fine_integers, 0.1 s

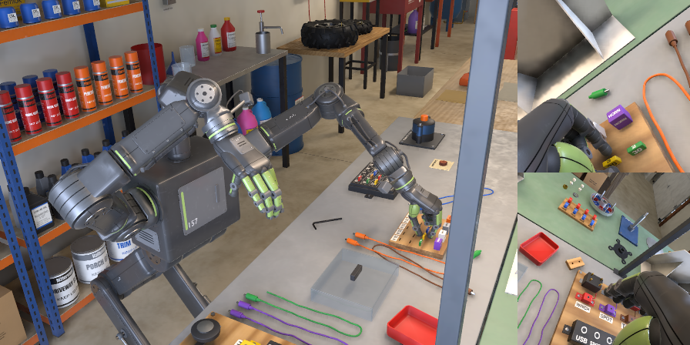R 421 -142 1184, 0 0 -100, 100 0 0, 96, tips 15 -12 123, 21 106 124, 4 106 125, -13 107 122, -28 104 102. L 564 374 892, 6 1 -100, -97 -22 -6, 4, tips 15 -33 124, 16 -61 126, 7 -44 74, -10 -40 66, -21 -39 60. Base. Camera 1031 -797 1676, -61 67 -44, 76 65 -5
42125,-14228,118421,-22225,-22204,33,9600,1498,-1205,12306,2110,10564,12424,396,10632,12533,-1253,10667,12163,-2814,10435,10223,56358,37353,89235,-24163,19323,-563,394,1474,-3319,12440,1594,-6069,12561,662,-4358,7427,-994,-4001,6629,-2111,-3883,5981,0,0,0

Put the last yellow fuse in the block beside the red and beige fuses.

42125,-14235,118422,-22228,-22206,36,9600,1492,-1200,12307,2112,10562,12425,393,10631,12533,-1256,10666,12164,-2816,10434,10224,56370,37355,89259,-24160,19320,-563,0,1475,-3813,12439,1592,-5489,12566,661,-4359,7439,-987,-4005,6570,-2079,-3876,5987,1,-4,2
